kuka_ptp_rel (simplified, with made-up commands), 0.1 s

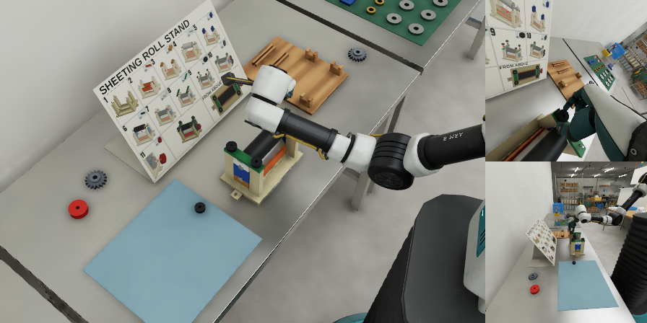R joints 31 9 72 -29 -95 76, 519 -402 150, 0 1 -100, 10 -100 -1, 16, tips 16 25 124, 16 68 125, 7 45 63, -10 43 56, -22 42 51. Torso joints 451. Base. Camera 299 501 1233, 18 -54 -82, -95 -31 0

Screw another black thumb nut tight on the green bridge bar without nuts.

PTP_REL {A1 -2.95, A2 2.41, A3 4.77, A4 6.56, A5 3.92, A6 -10.22}
GRIP(15.5)
SET_thumb({thumb_x 0.1, thumb_y -1.3, thumb_z -0.7})
